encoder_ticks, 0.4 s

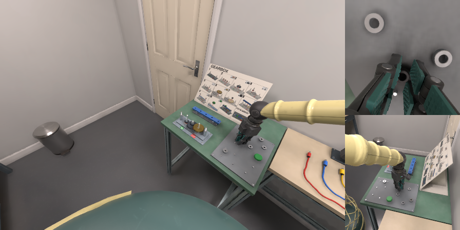R joints 114 17 49 102 -71 -54 -67, 708 20 22, 1 1 -100, -67 -74 -1, 15. Torso joints 656. Camera 115 51 641, 57 45 -69, 63 -78 0
3346,2241,2609,3212,1244,1432,1281,15,656

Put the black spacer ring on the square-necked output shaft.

3352,2242,2611,3214,1250,1429,1283,0,656
